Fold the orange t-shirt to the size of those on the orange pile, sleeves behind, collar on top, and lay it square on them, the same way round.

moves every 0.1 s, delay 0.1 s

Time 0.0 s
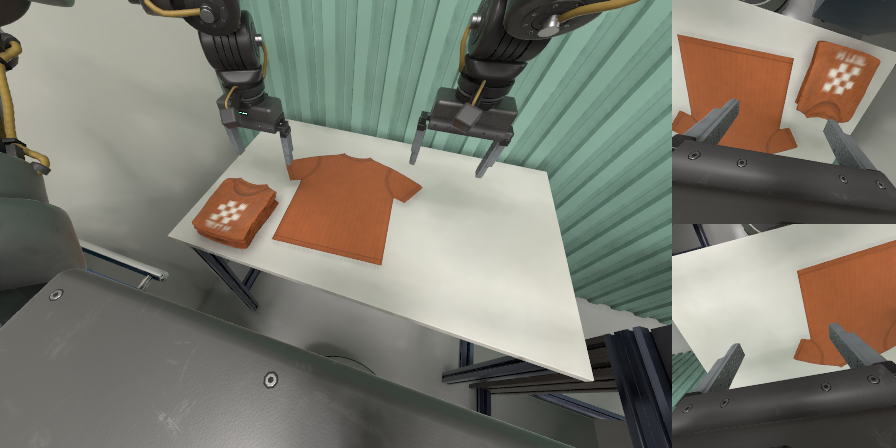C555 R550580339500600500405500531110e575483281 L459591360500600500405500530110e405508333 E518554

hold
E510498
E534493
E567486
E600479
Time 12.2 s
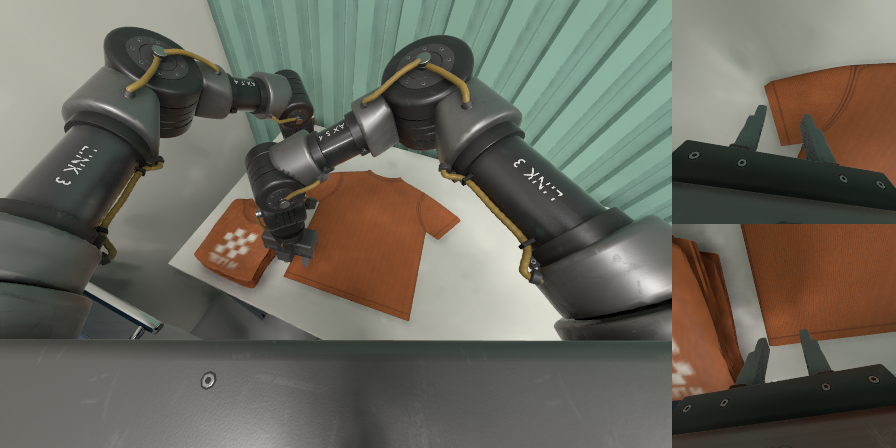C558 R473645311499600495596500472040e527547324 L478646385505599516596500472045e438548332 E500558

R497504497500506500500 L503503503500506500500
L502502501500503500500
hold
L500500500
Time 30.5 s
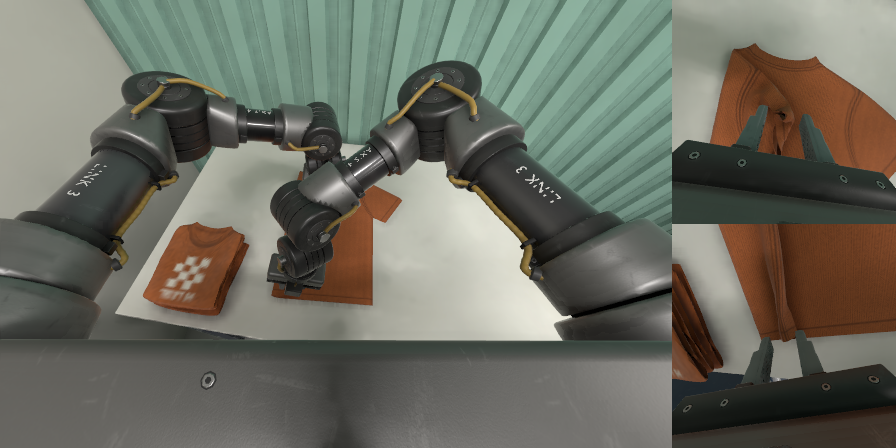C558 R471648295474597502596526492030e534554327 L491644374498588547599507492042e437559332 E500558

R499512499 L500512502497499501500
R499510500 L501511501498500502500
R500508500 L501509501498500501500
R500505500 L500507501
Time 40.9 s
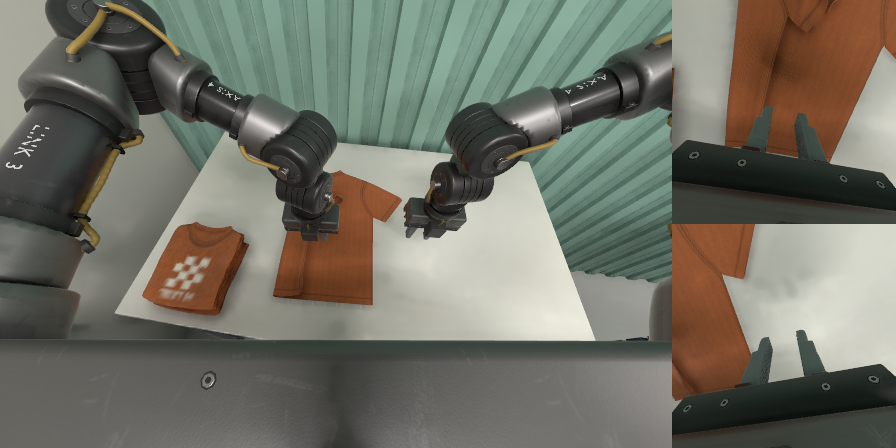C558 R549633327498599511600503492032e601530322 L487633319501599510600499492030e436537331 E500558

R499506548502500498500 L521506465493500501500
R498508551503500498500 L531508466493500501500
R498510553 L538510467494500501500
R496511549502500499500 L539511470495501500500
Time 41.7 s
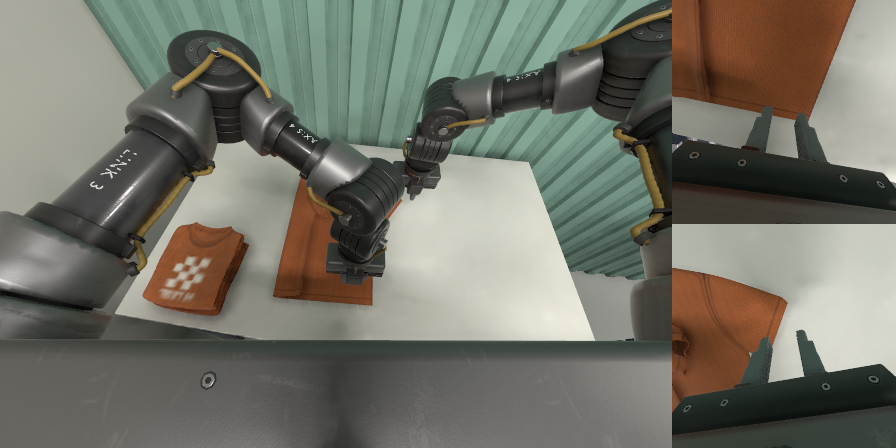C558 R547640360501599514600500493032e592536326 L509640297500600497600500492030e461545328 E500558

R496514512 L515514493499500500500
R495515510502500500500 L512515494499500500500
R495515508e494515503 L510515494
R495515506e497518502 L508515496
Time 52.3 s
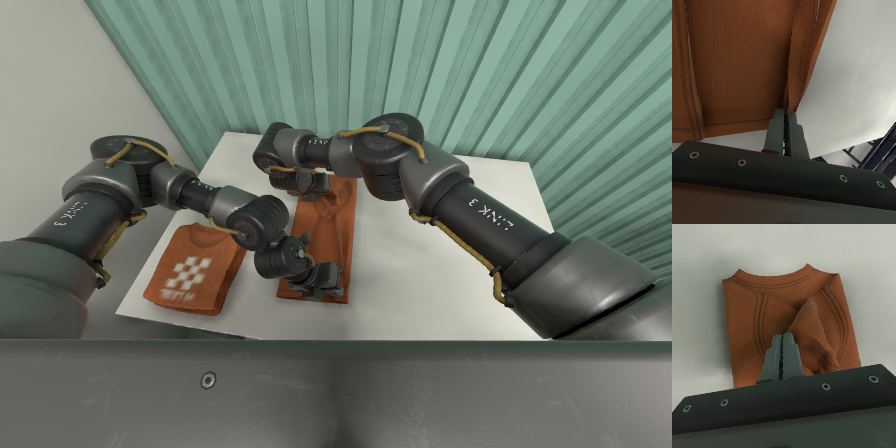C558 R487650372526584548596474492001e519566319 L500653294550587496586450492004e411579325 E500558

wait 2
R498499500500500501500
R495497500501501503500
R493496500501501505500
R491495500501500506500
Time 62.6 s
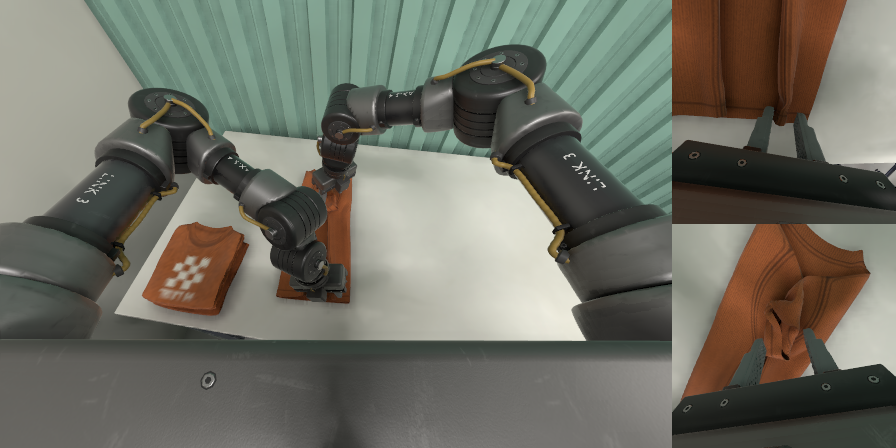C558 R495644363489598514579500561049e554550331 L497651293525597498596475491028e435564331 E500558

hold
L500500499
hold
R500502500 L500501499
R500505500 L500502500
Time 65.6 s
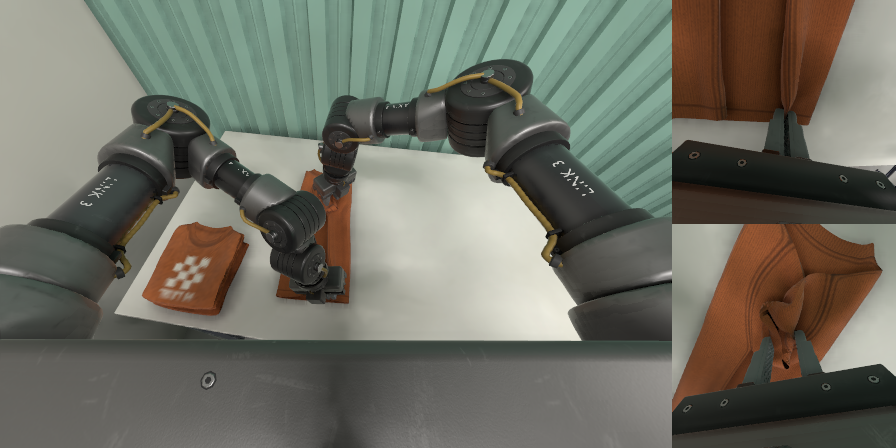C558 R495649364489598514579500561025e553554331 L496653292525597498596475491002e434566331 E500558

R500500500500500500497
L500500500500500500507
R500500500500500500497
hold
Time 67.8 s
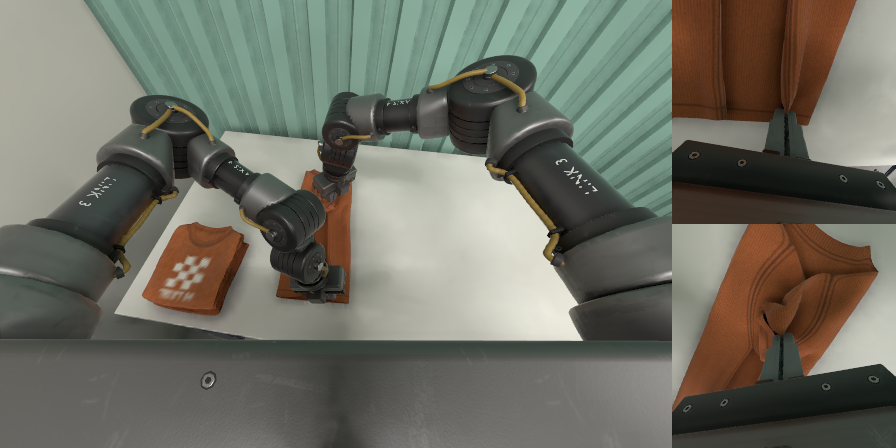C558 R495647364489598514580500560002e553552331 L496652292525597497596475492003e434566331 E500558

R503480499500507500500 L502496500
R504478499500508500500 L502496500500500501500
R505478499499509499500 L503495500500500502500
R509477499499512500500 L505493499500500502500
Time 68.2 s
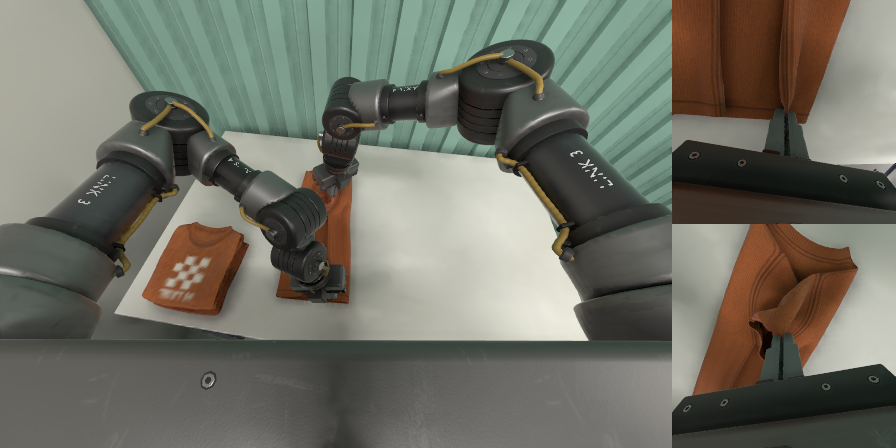C558 R496640364490598515585500553002e555548331 L497651292525597497596475492003e435564331 E500558

R515476499500514500500e511482500 L506492499501499503500
R521476499500516500500 L508492499501500504500
R524479499500517500500 L509492499501500505500
R526486498500517500500 L510493499500500505500
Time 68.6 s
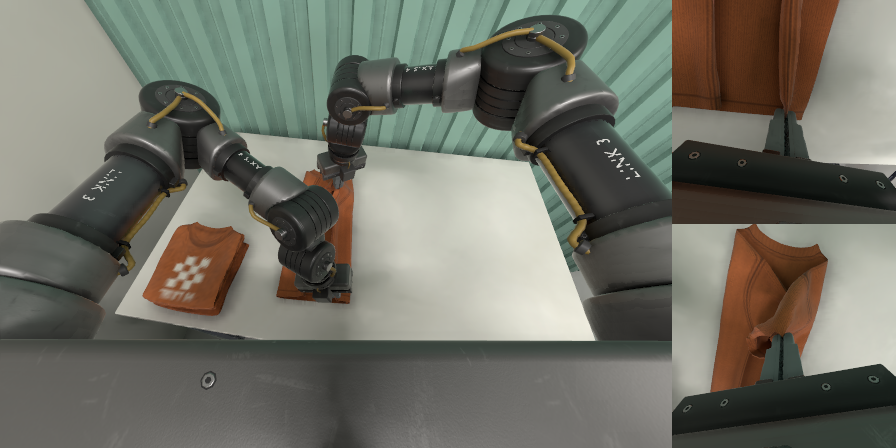C558 R503630363494598516594500534002e561541331 L499648292520598498598480492003e444559331 E500558

R526493498500516500500 L510494500500500505500
R527498498499516501500 L510495500500500505500
R528499499499516502500e525495498 L511495499500500505500
R529500498499515503500e526492497 L512496499501500506500
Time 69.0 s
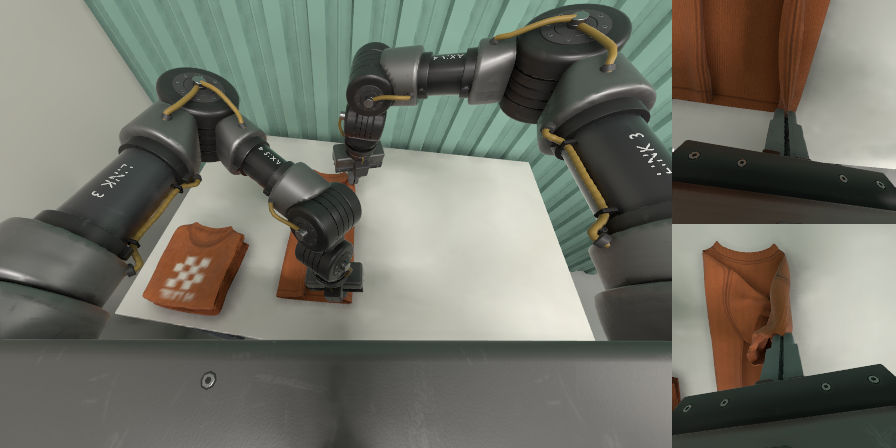C558 R513627363497598517599501512002e571540331 L503646292514599498599486492003e453555330 E500558

R529500497500514503500e528493496 L511497498501500506500
R527502497500514504500 L510498499501500505500
R524504498500513504500 L509499499500500505500
R521508498500512504500 L508500499500500504500
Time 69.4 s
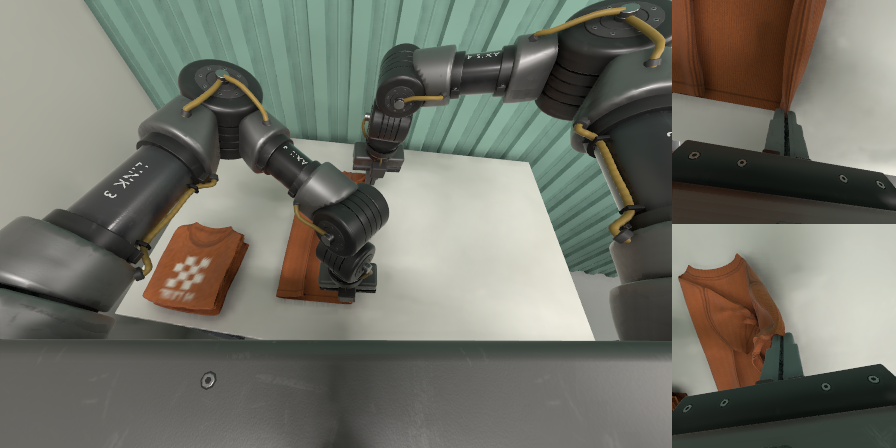C558 R523627362495598518600506494002e579538330 L507645291507600499599493492003e460553328 E500558

R519511499501511504500 L508501499500500504500
R515513498501509503500 L506501500
R512512499501507503500 L505501500500500502500
R509510499500505502500 L503501500
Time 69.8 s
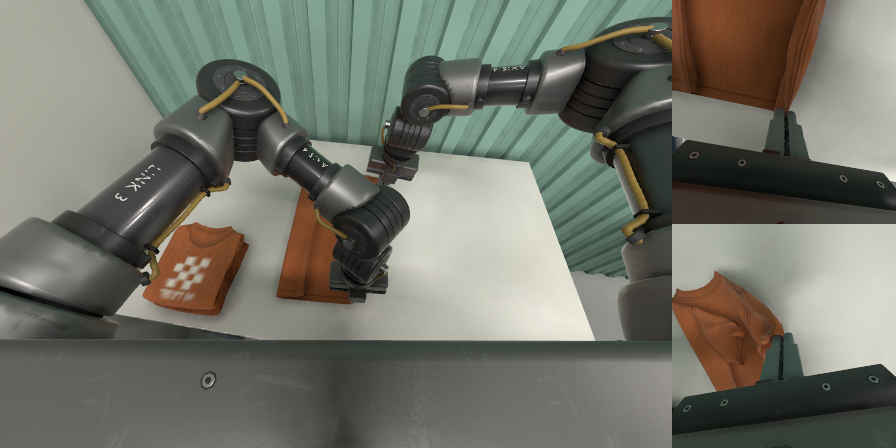C558 R531632361493598520597511478002e590543328 L510645291501600499600499492003e466552326 E500558

R506508500500503502500 L502501499501500501500
L501501499
hold
hold
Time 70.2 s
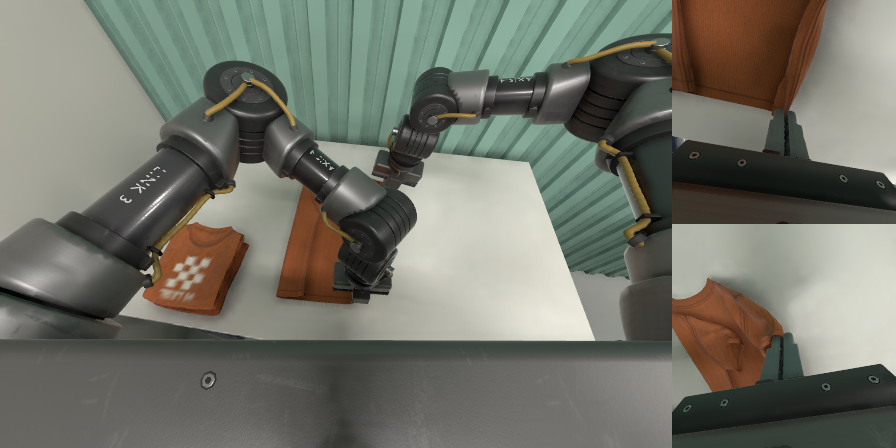C558 R533634361491598520596514475002e592545327 L511645291500600500600500492003e468552325 E500558

hold
hold
hold
hold
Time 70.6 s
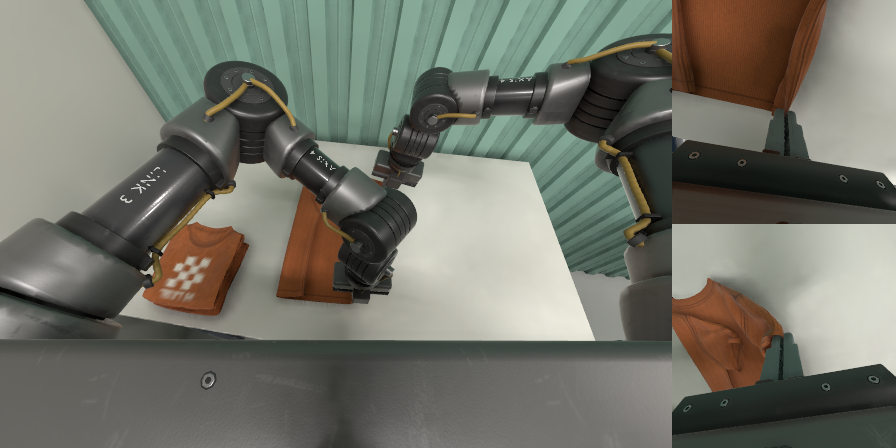C558 R533634361491598520596514475002e592545327 L511646291500600500600500492003e468552326 E500558

R500499501
R499498502 L500499500499501500500
R497497503500500499500 L499499500
R496496505500499498500
R493495506500497497500 L498500500500500498500
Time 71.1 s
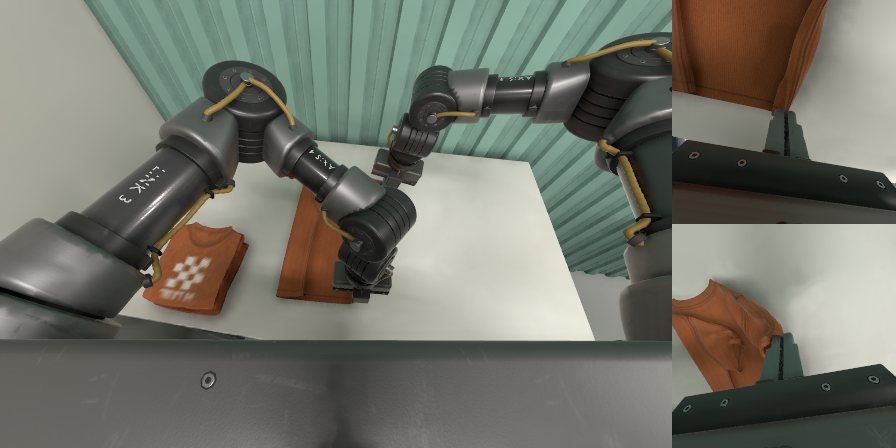C558 R533634362492598520596513475002e590544328 L511645291500600499600500491003e467552326 E500558

R491493507501496497500 L498500500500500497500
R488493507501495496500 L497499500500500497500
R486492507501494495500 L496499500500500496500
R481490507501493494500 L495498500500500495500
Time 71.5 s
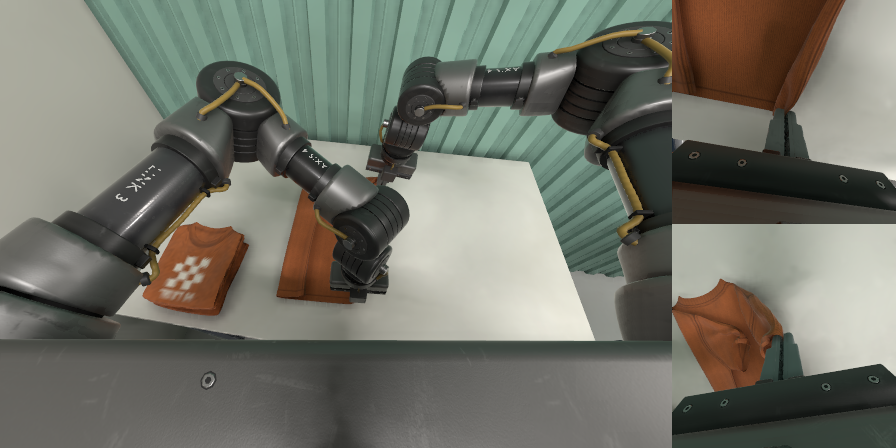C558 R529631365496598520598508481002e583542329 L510645291504600499600496491003e464553327 E500558

R477488507502492493500 L494498500499500494500
R473488506502491492500 L493499501499500493500
R471491505503491492500 L492500501499500492500
R470495505504490492500 L492500501499500491500
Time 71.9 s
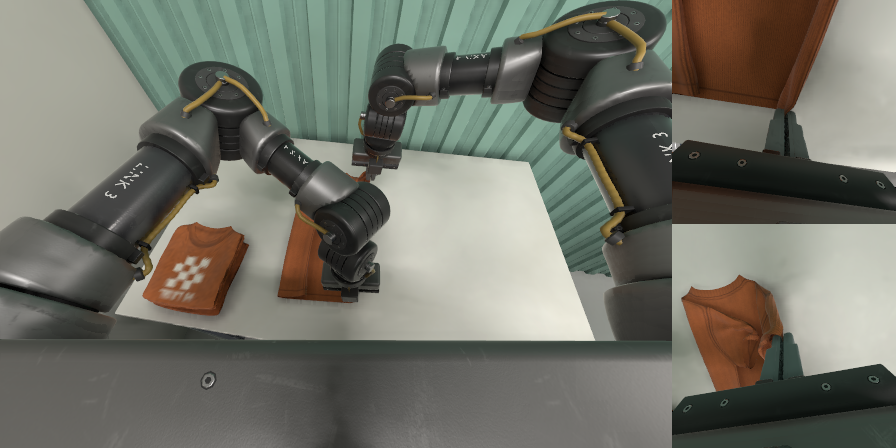C558 R521627367501598522600501491002e572539331 L508645291511599498599489491003e458554329 E500558

R471499504505490492500 L491500500499500491500
R472504503505489492500 L490501500499500490500
R472507503506489492500e458500496 L489503500499500489500
R473510503506489492500 L489504501499499488500
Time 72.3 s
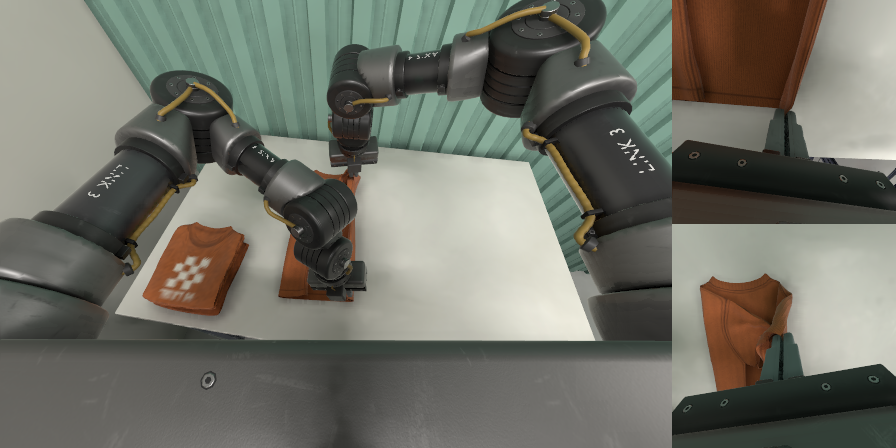C558 R508627369509595529599488506002e552538330 L504645291525597497596475491003e440560331 E500558

R474511503506489492500 L489504501499500488500
R476514502506490493500 L489505501499500488500
R478516502506490494500 L490506500499500489500
R480518501506489494500 L491506500499500489500
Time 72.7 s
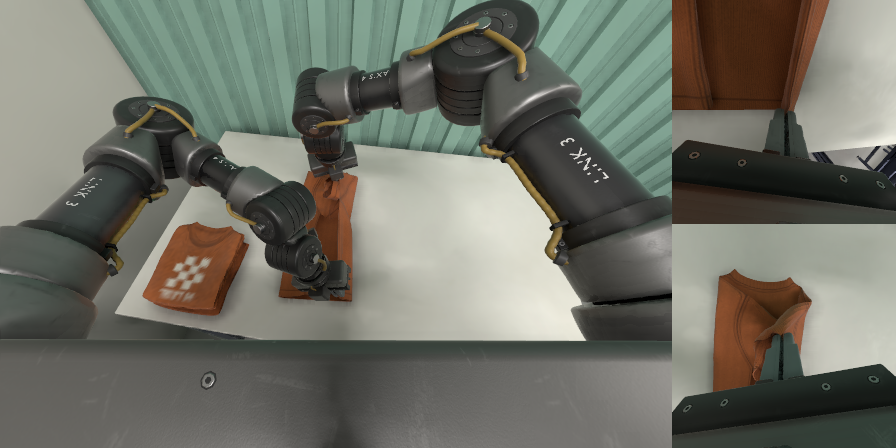C558 R498632370514591538595477519002e538541328 L500647292540591496591459492003e420570329 E500558

R481519502506489494500 L491506500499500490500
R482519501506491495500 L492506501499500491500
R484518501505492495500 L493506501499500492500
R486517501505492496500e486522495 L494506500499500493500e468517482
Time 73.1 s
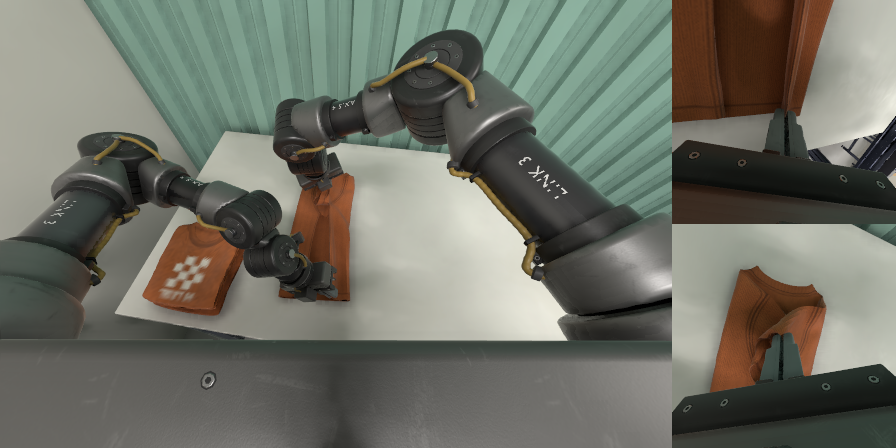C558 R492638371515587546591469529002e530546325 L497649292551586495586449492003e407578324 E500558

R488514501505493496500e491524496 L495506500499500494500e474513484
R492512501504495497500e494520497 L496505500500500495500
R494510501503496497500e495514497 L497504501
R495508500502497498500e495511497 L498503500500500498500
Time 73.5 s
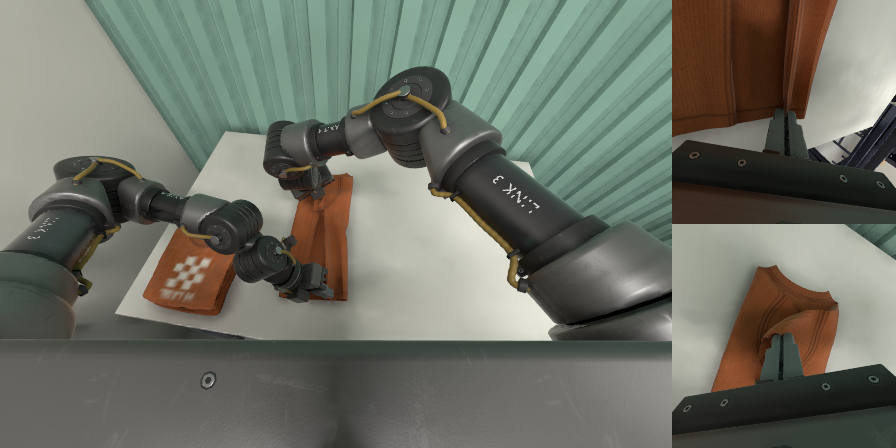C558 R487644371516583553586462535002e525554324 L495651292558581494581442493003e396584318 E500558

R496505500502498499500 L499502500500500498500
hold
hold
hold
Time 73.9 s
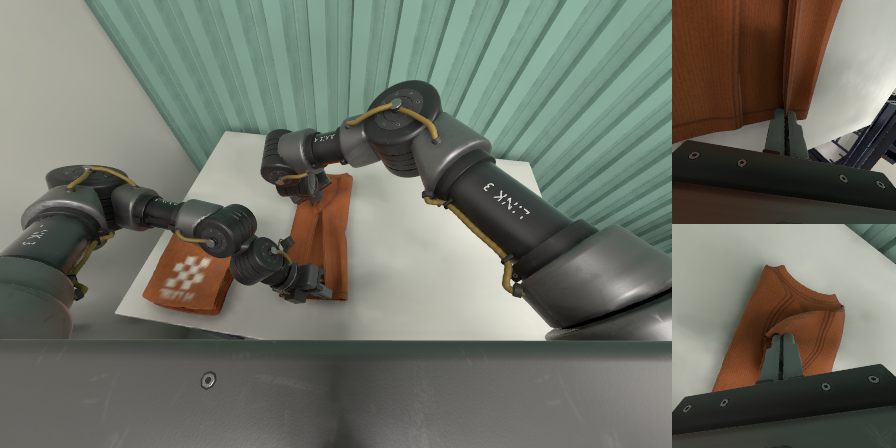C558 R485647372516582555584459536002e524557323 L494652292560580494580440493003e393586315 E500558

hold
R502499499499500500500 L501500500
R504499499498500500500 L502499500500499500500
R506498498498501501500 L503499500
R508498498498501502500 L503499500
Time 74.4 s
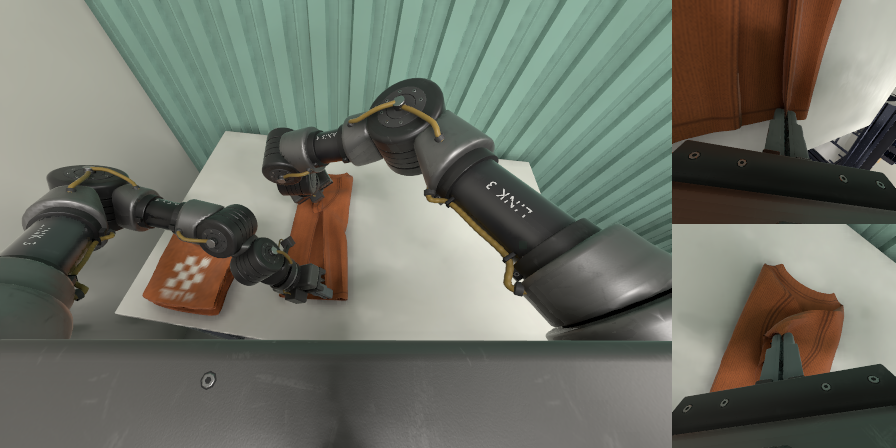C558 R487647371516583554584460537002e526556323 L495652292560580495580440494003e394586316 E500558

R509498497498501502500 L503500500
R509499498498502501500 L503500499
R508500498498502501500 L503500499
R508501499498502501500
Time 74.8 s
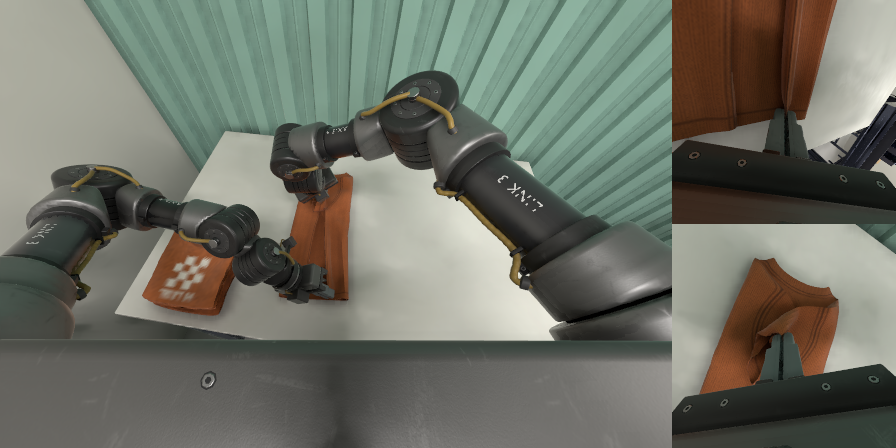C558 R489646370515584552586463536002e529555325 L496652292560580495580440494003e394586316 E500558

R508501499 L501500500
R506501499499501500500 L501501500
hold
hold
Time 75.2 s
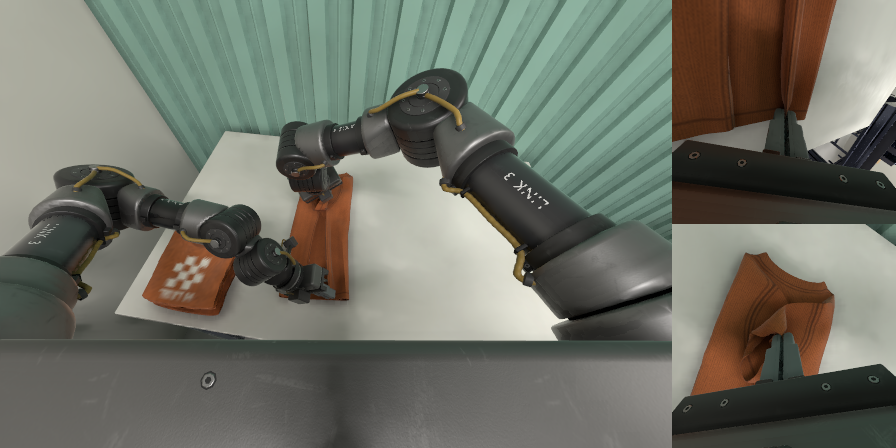C558 R492647370515585550587464535002e532555326 L496652292560580495580440494003e395586316 E500558

hold
hold
R498501500501499499500
R496502501502498498500 L498500500
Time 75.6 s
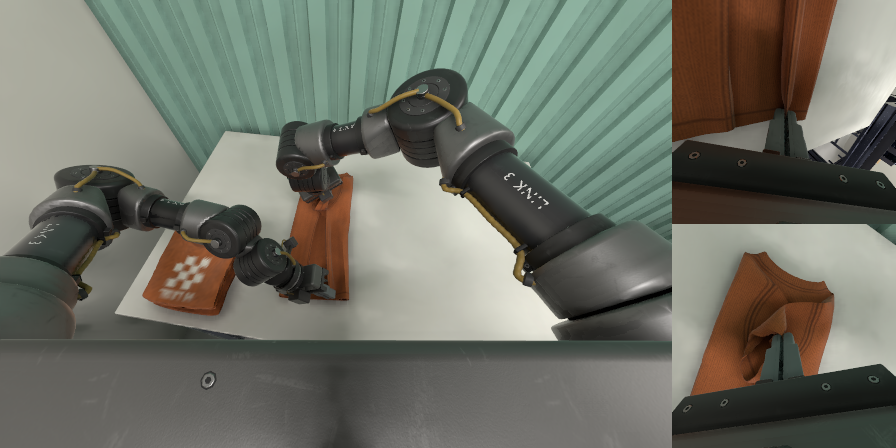C558 R492647370515585550587464535002e532555326 L496652292560580495580440494003e395586316 E500558

R493503500503497497500 L497500500500501499500
R492504500503497497500 L496500499
R492505500503496497500 L496501500
R493506501503496496500e491511495 L496501500
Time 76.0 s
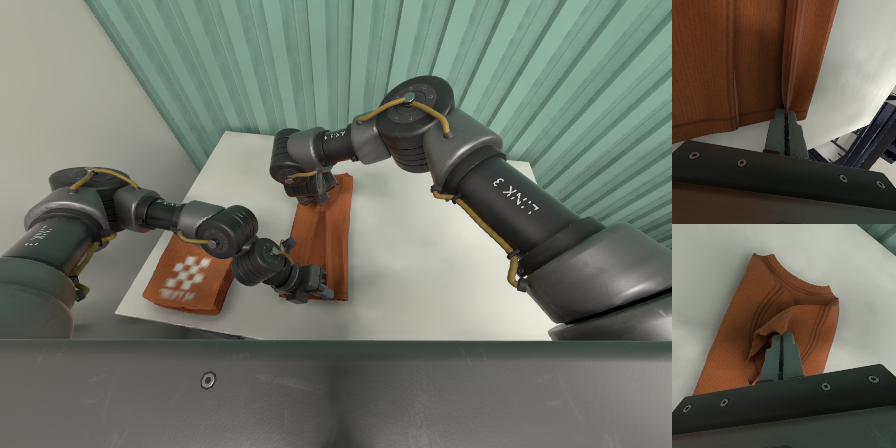C558 R489648370517583553584460537002e528557325 L495652292560579494579439493003e394587315 E500558

R494506501503497497500e494511496 L498502501
R495505500503498498500e494512496 L499502500
R498503500502498499500 L499501500
hold
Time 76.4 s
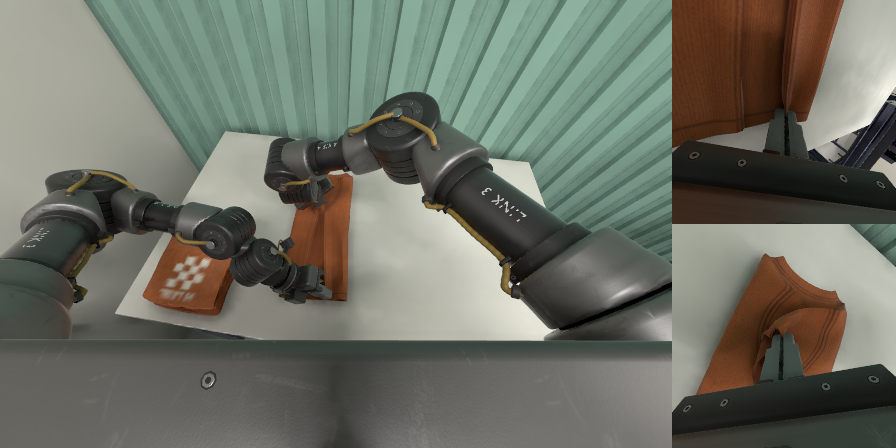C558 R487650370517580557580455539002e525561323 L494653292560580494579439493003e392587314 E500558

hold
hold
R500499500499500499514 L500500500500499501513
hold
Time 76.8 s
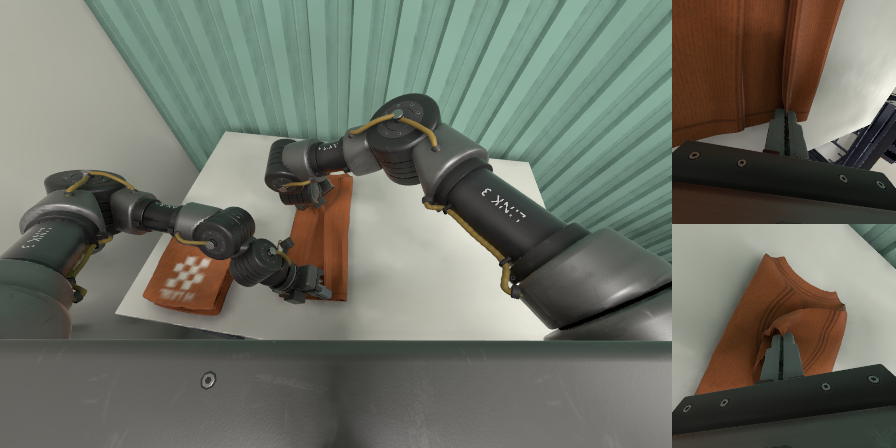C558 R487651370517580557580455539002e525562323 L494653292560580494579440493003e392587314 E500558

R499498499 L500499500501500501500
R499499499 L500498500501500502500
R498499499500501501500 L499498500
R498499499 L499498500500500502500
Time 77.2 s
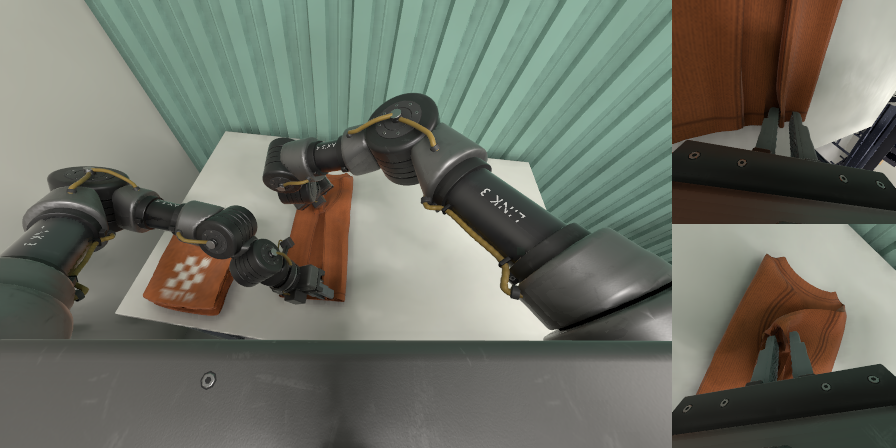C558 R487650370518580557580454539016e525561323 L494653292559581495580441493016e393586315 E500558

R497499498499500502500 L497499500500500503500
R495499498499499503500 L496498500500500503500
R494500498499500505500 L494499500500500503500
R492500497499500506500 L493499500500500503500
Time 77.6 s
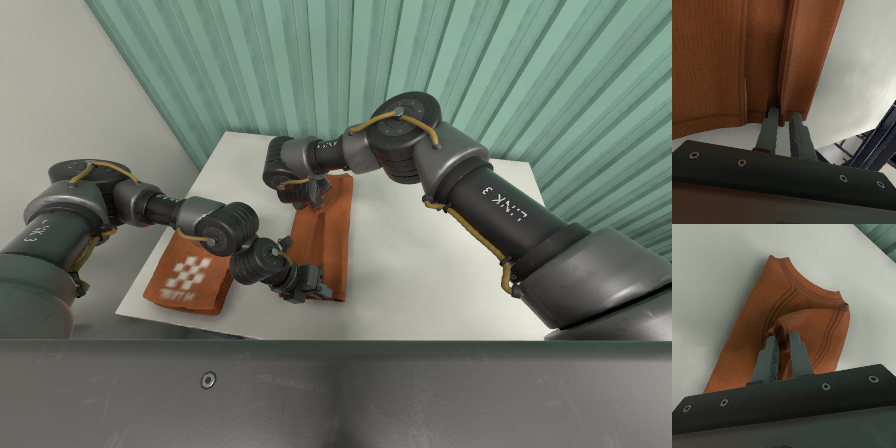C558 R485650370514582556582458540016e526561323 L492652293556583495583444493016e395583317 E500558

R490500496498500506500 L492499500500500504500
R489499496497499506500 L491499501501500505500
R489498496497500507500 L491498501501500505500
R489497496497501507500 L491497501500500506500
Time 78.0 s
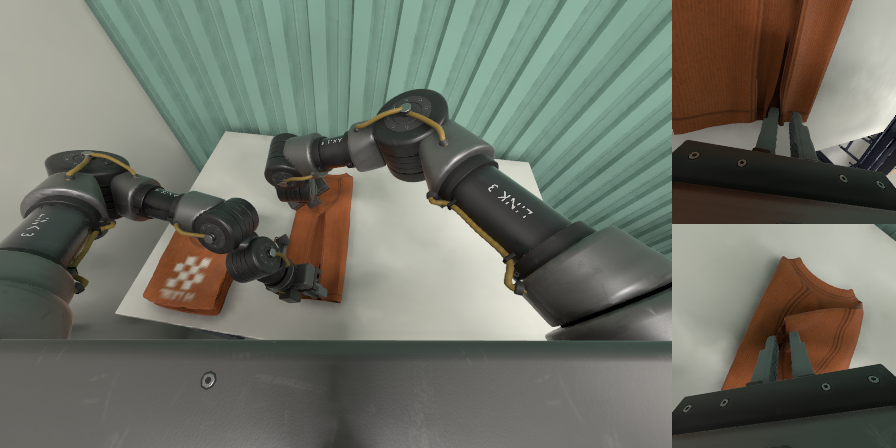C558 R481650368507584553585467541016e528560324 L489652293551586496586449493016e396580319 E500558

R491496494497502507500 L491494502500500507500
R494493494496502507500 L489491502501500509500
R497485493495502508500 L487484503501500511500
R499478492494502508500 L486478503501501513500
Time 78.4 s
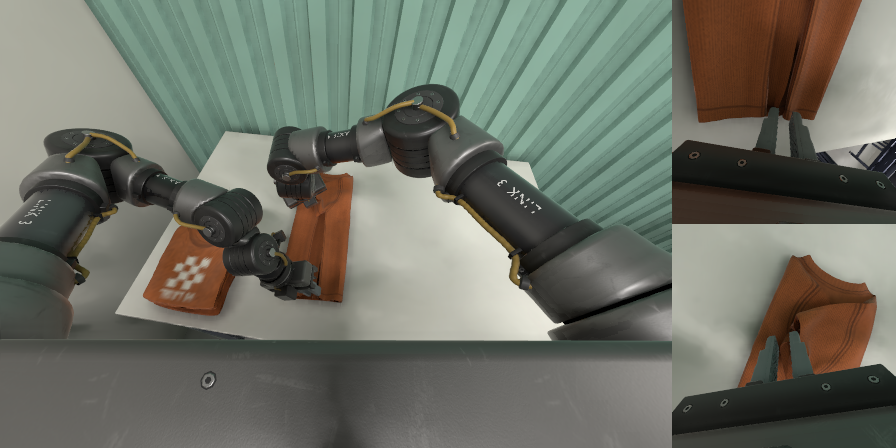C558 R478646366500587549589478540016e532558326 L484648294541591497591459492016e403570325 E500558

R500475492494502507500 L487475504501500514500e538446519
R499476493494502506500 L488476503501500513500
R499480494495501505500 L490480503501500511500
R499485496496501504500 L492484502500500508500
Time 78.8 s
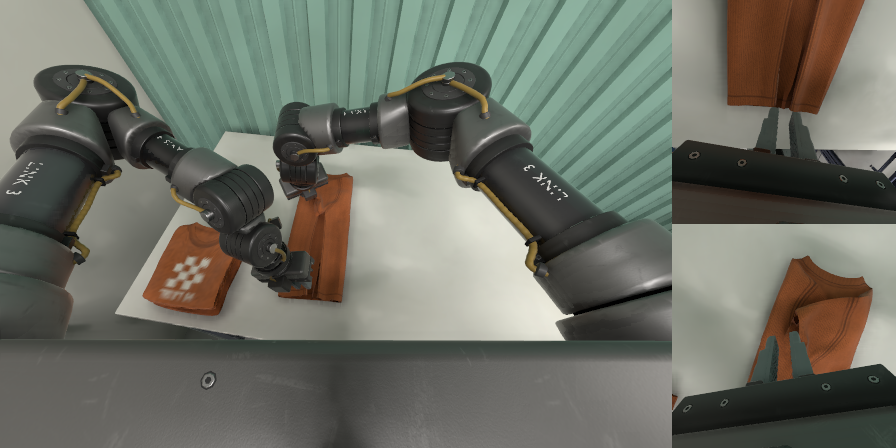C558 R477638363494590542591488539016e537554328 L479640295526596498596474492016e413555330 E500558

R500492498 L495491501500500505500
hold
L500500500
R500500500
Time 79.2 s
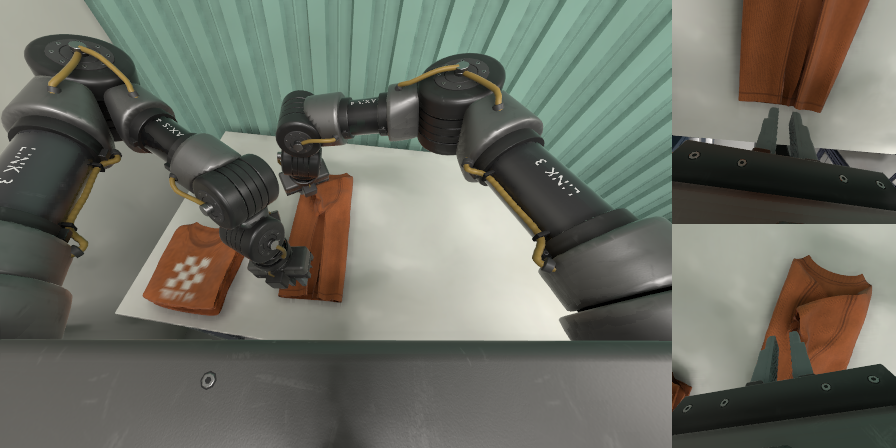C558 R478635362492591540592491539016e540551329 L478636295521598498598479492016e418547331 E500558

hold
R502499498500501500518 L499499500500499500518
R505499497499504500500 L497499501500497500500
R509498494498507501500 L493499501499495500500
R513498490496510502500 L489499501498492500500
